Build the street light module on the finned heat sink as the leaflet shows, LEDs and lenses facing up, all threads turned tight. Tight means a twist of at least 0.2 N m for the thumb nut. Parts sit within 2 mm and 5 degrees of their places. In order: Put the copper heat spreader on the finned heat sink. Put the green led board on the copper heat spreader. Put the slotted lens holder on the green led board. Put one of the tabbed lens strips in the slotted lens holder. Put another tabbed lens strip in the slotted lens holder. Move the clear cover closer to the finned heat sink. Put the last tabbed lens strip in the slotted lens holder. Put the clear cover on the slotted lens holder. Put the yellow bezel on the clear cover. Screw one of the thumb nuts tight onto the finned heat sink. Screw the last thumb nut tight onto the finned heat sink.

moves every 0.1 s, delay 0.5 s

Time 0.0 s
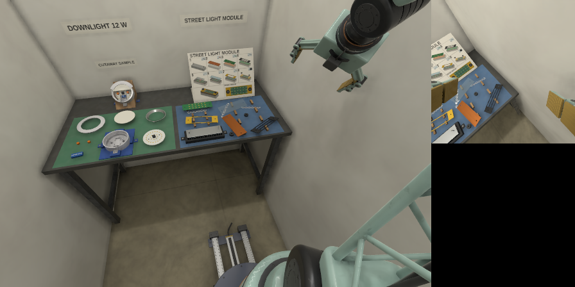C549 R587584406515574566580530448176e551439269

hold
R497502502
R493505504499499500500
R484510509498498501500
R474516515496497501500
R466521520494498501500
R460525523493499501500
R457527523492501501500
R456529523492502501500
R457529523493503500500
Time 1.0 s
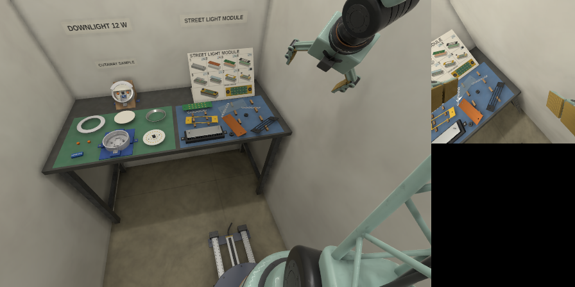C549 R580588410513576563581529449176e551440275

R458527523493504499500
R458527523493505498500
R459526523493506498500
R459526523495507497500
R459525523496508495500
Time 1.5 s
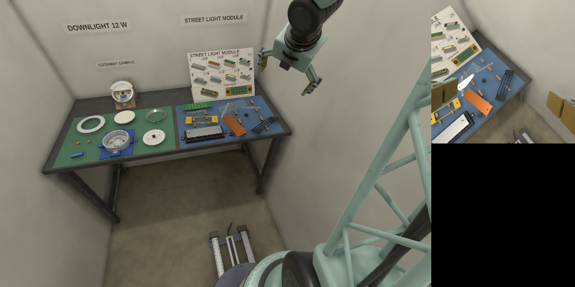C549 R559601422515585551579521442176e546444297

R459525524497509494500
R459525525498509494500
R459525524500509494500
R459525523501509493500
R459526524502509493500
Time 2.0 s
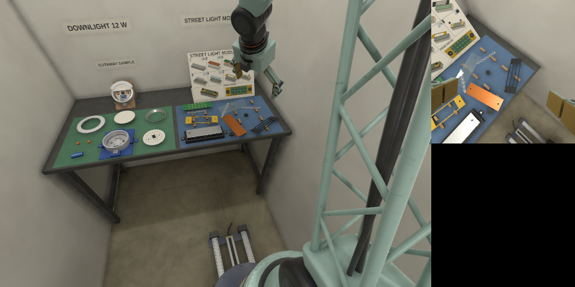C549 R536615434527589537571507430176e530455322

R460526524503508493500
R459525524504507493500
R459525524505506494500
R461524523506505495500
R464523522506504496500
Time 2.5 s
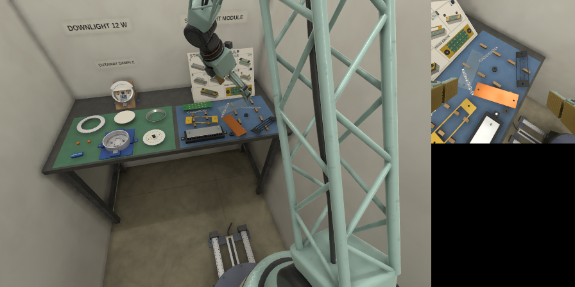C549 R514629447545585528557497418176e508474345

R468519519505501498500
R475516515504499499500
R483510510
R488508508502498501500
R494504504
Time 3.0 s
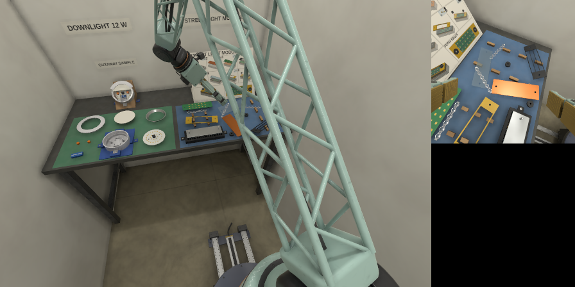C549 R493641459557578526545497411176e486496361

hold
hold
hold
R500500500500500500460
R499500499500504500460
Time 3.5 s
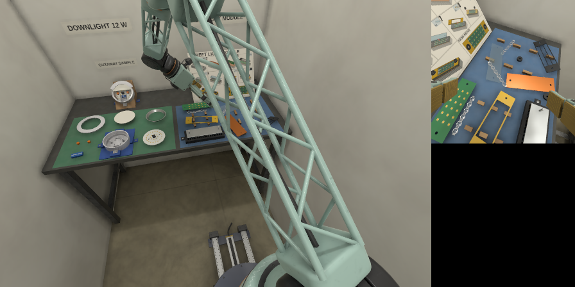C549 R484647464558576528545499411176e480504364

R498501498500509500460
R499502497500519499460
R501503495500527498460
R503505493499532498460
R506505492498534498460
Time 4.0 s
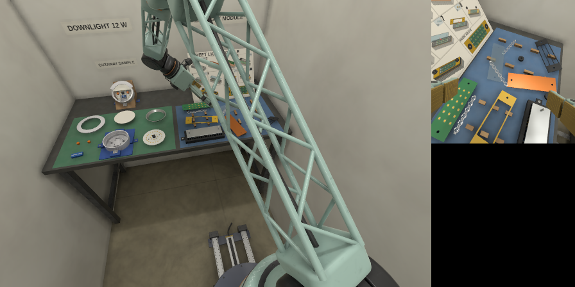C549 R484647464558576528544500410163e479504364

R508505492498535498470
R509506491498534497500
R509505490498534497500
R509506491497535498500
R511506491497535499500
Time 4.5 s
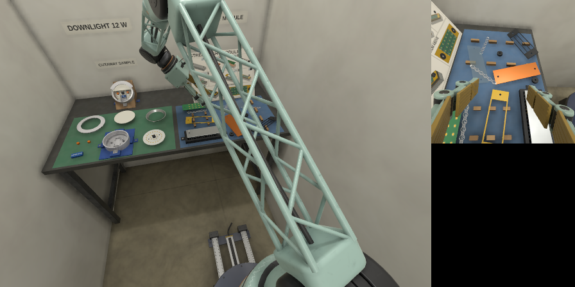C549 R484648461565576497497499400091e477522376

R511507491497535499500
R511505490497535499500
R511506491496535500500
R512505491496535501500
R512505492497535501500
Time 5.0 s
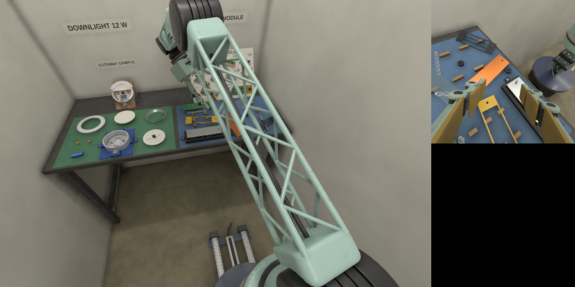C549 R489651456552574457439497421076e487544391

R512506491497536501500
R512506491497536502500
R513505492498536503500
R513504493498536503500
R513505493499536503500
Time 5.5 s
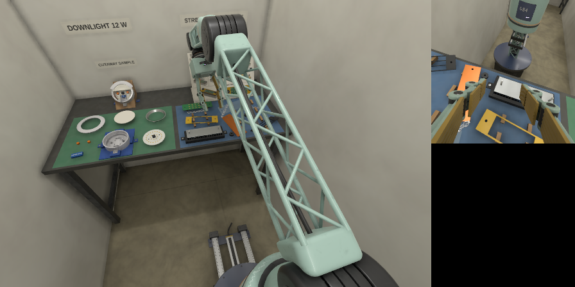C549 R494654452517571432404496472076e507554401

R513506494500536503500
R513504493500536502500
R513504494500536502500
R514505494501535502500
R515504494501535502500
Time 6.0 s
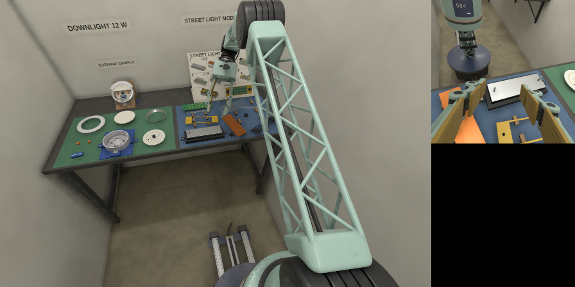C549 R500657447471568432406494534076e533542401

R514505494501535502500
R514505494501535501500
R515505494501535500500
R515505493501534500500
R514506494501531500500
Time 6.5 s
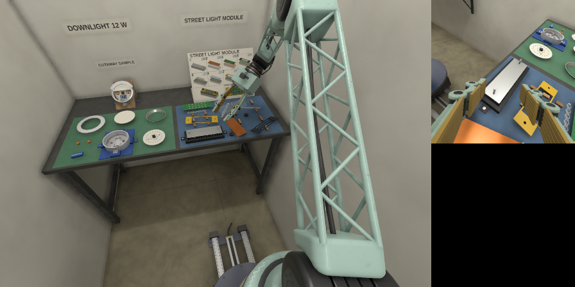C549 R506660444434565463446492583076e556521392

R513506495501528500500
R512505496501525500500
R511505496500524500500
R509505497500524500500
R509504498501523500500
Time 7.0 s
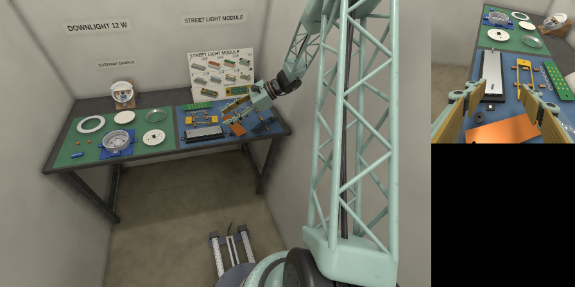C549 R513663441423562511505490599076e569505380

R509504498501523500500
R510505499501523500500
R510506499501523500500
R510506500501524500500
R510506500501524499500
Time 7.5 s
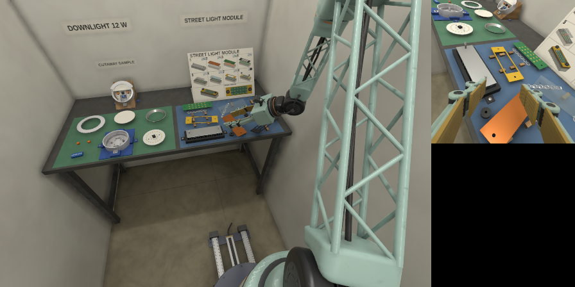C549 R519666439435561545549489586076e570499376

R510506501501522499500
R509507504501517499500
R505507506501509499500
R501505505
R500503503
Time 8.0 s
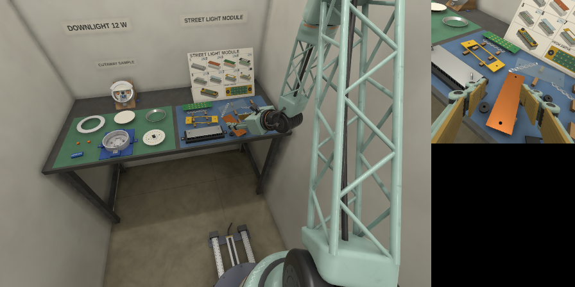C549 R525669438459560569580488558076e559500378

hold
R500500501
hold
hold
R498503503
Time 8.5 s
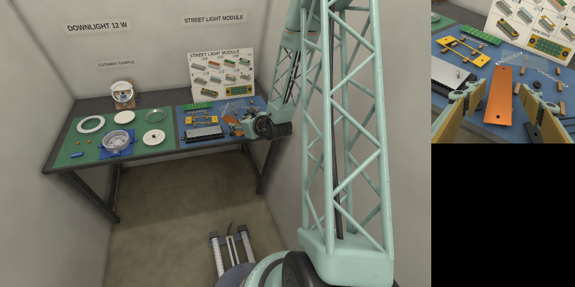C549 R527672439470559575588487545076e553504381

R497508507501500499500
R495513511
R495514513501500499500
R495513511
R497512508501500500500
R498508504
R500506501
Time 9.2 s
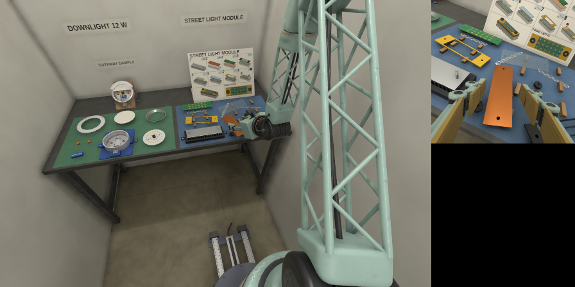C549 R527674441471559575588486545076e551507384

hold
hold
hold
R500500500500500500474
hold
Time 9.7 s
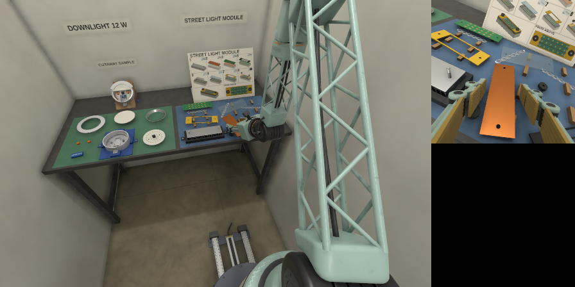C549 R525680446471558576588485545076e550513388

hold
hold
hold
hold
hold
hold
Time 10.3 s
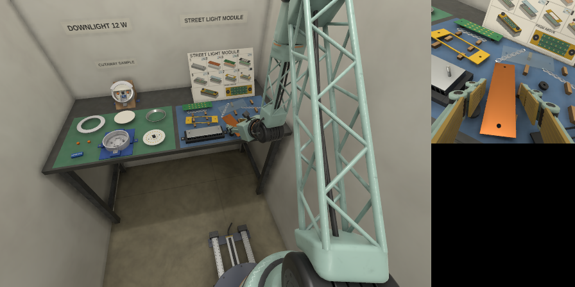C549 R525681446471558576588485545065e550514388

R498499496
R497497492
R497491492
R499486495
R500482498
R499479500500498500500
R494478499500492501500
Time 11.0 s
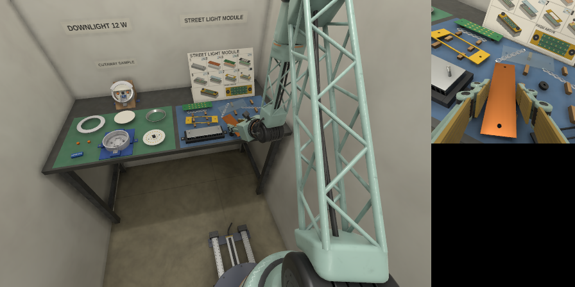C549 R524681445471558576588485545058e549513388

R489478497500485502500
R484481496499479503500
R479483495499476504500
R477487493499475504500
R476489493500475503500
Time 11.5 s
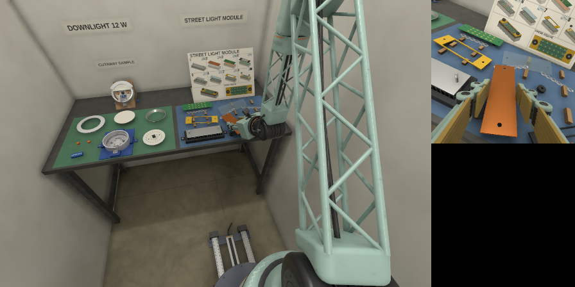C549 R523672443469559575587485547058e550503381

R475491493499476503500
R474493493499475503500
R474494493499475503500
R474496492498475503500
R473498492498475503500
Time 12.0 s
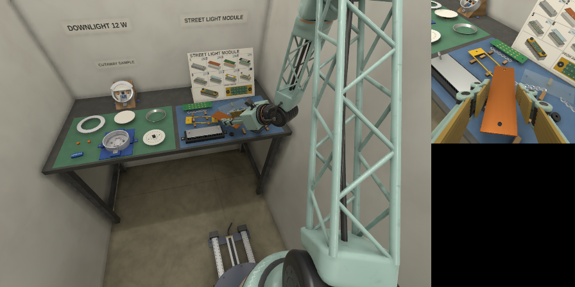C549 R513664440441559555563490577058e561497375

R473500493498476503500
R476502493498477503500
R478505493498479502500
R484507496499484502500
R489509497499488501500
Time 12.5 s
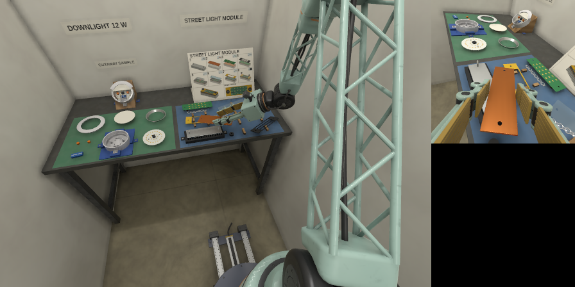C549 R499661436421558520521496598058e560502379

R495509498500494501500
R497510499
R500506500
hold
R501500500
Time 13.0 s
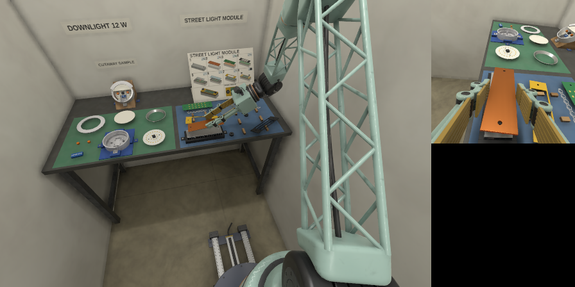C549 R488663433419557485482500598058e553514388

hold
hold
hold
R501499500500500502500
R501499500499500504500
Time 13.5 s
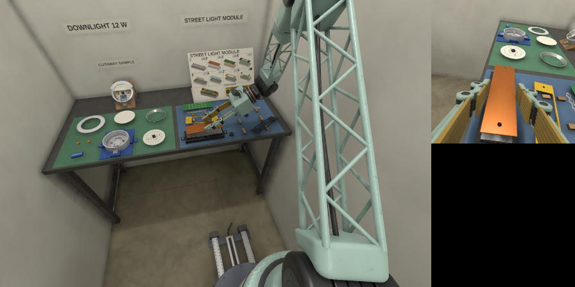C549 R487666433419556483479500598058e553516390

R501499500499500505500
R501499500499500505500
R501499500499500504500
hold
R500500500
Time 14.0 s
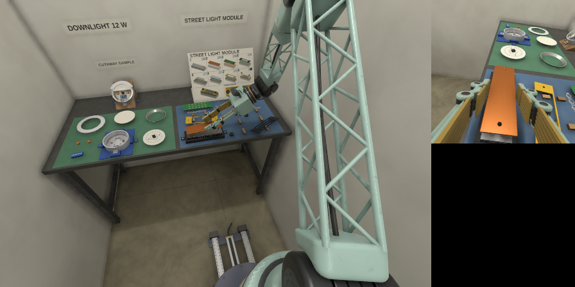C549 R487667433418554482479500598058e553518390

hold
hold
hold
R500499500499500503500
R501499500499500506500
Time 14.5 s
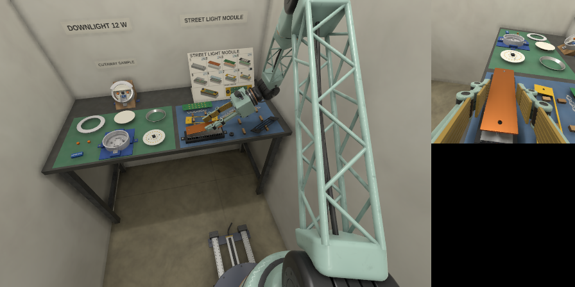C549 R488667433415550481479500598058e555521392

R501500501499500507500
R501500500499500507500
R501500500499500505500
R502501500499501504500
hold
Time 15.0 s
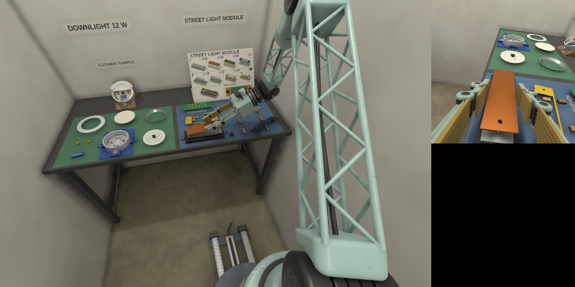C549 R488667433414547481479500598058e556523393

hold
hold
R500499500499499502500
R501500500499499504500
R501500501499500507500
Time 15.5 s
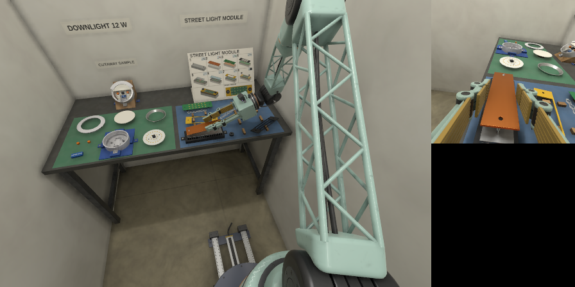C549 R488667433410539481479500598058e559528396

R501500500498501509500
R501500500498501508500
R501500500499500506500
R501500500500500504500
R501501500
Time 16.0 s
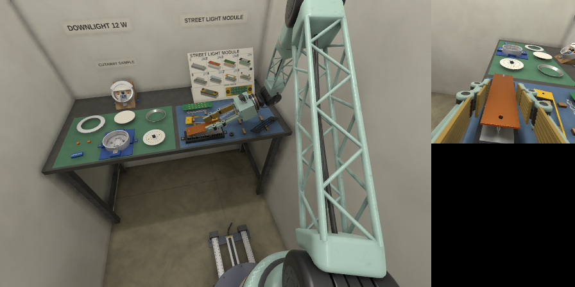C549 R488667433409535480478500598058e560532397

hold
hold
hold
R501500500499500503500
R501500500498500506500
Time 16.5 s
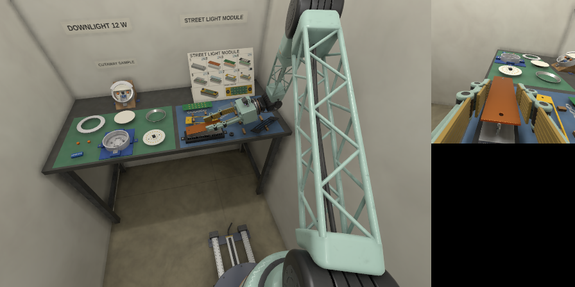C549 R489668433406526480479500598058e563539400

R501500501498500509500
R501500500498500509500
R501501500499500506500
R501501500499500504500
R501500500
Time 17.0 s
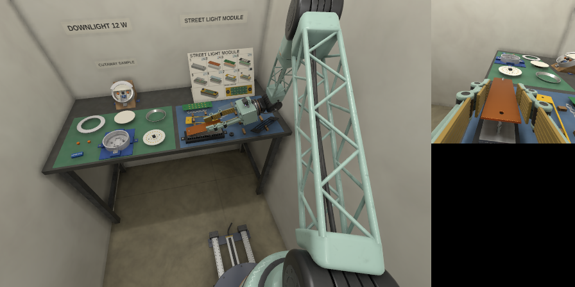C549 R489668433405523479479500598058e563541401

hold
hold
R501500500500501502500
R502500500499500505500
R502500501498500509500
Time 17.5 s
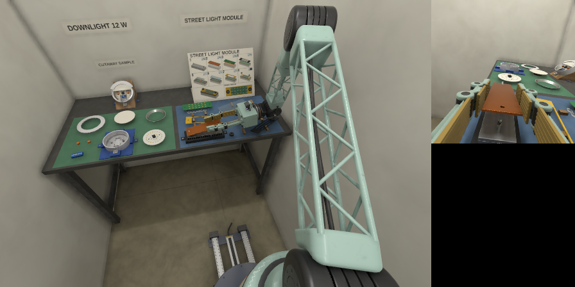C549 R489668433403513478478500598058e565549404

R502500501497500511500
R502500500498501510500
R502500500498501508500
R502500500499500505500
R502501501
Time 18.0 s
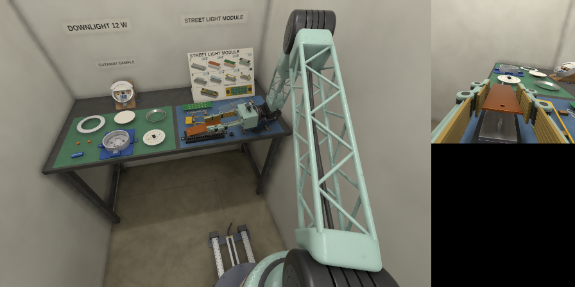C549 R490669433403507478478500598058e566554405

hold
hold
hold
R502504501
R500490499500500506500
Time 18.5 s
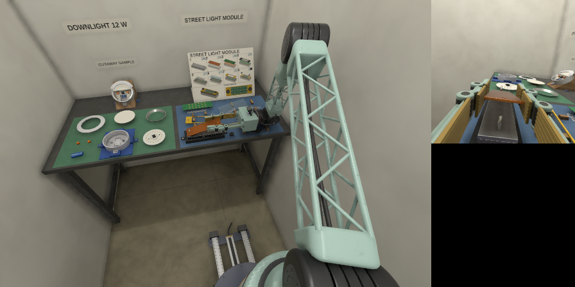C548 R490669434402498478478500598058e567562407

hold
hold
hold
hold
hold
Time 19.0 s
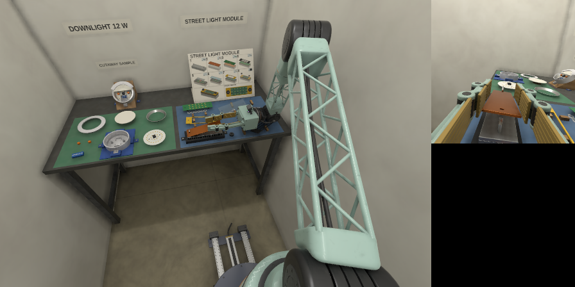C549 R490670433402501479479501598049e566560406

R500495500500500500518
R500488500
R500480500
R499476502500500499500
R498479510501500496500
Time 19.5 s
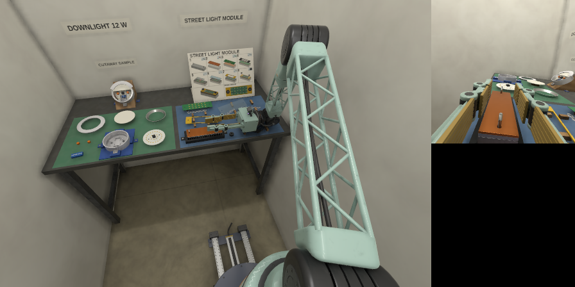C549 R490669433402498479479501598050e567562407

R497486522502499492500
R495495536502499489500
R493499546503500488500
R492503552503501487500
R492505553503502486500
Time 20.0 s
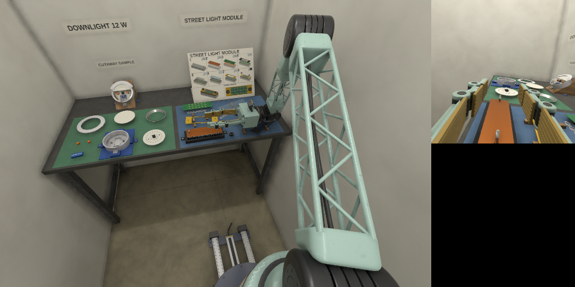C549 R490660435402500480480501598068e566552404

R491507554504502486500
R492509553504503487500
R491511553504503487500
R490511552504503488500
R489512549504503488500
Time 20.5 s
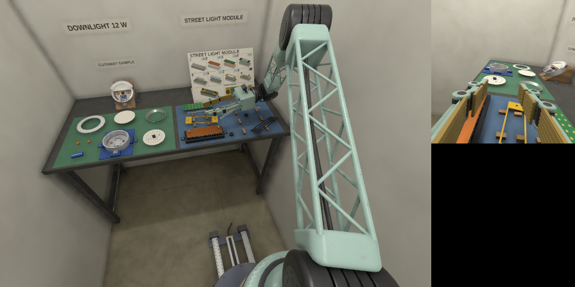C549 R486659459405523477477501597068e559548404

R490514544504504489500
R490513534504504491500
R491513525504504493500
R492511514503503496500
R493509505
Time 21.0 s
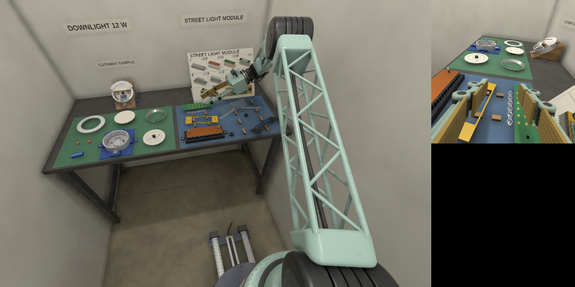C549 R481664486414545477475502597068e551559408

hold
R500502500
hold
hold
hold
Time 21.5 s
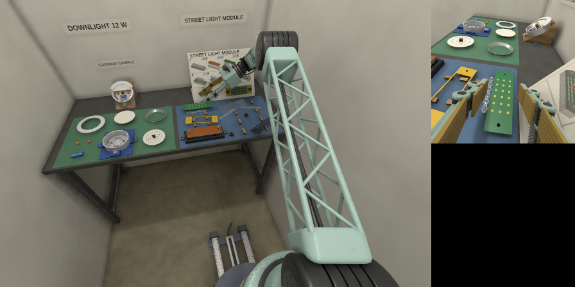C549 R477670497419555481477501597068e545567410

R497504499
R493509498
R489514498500500501500
R487515498
R488515498
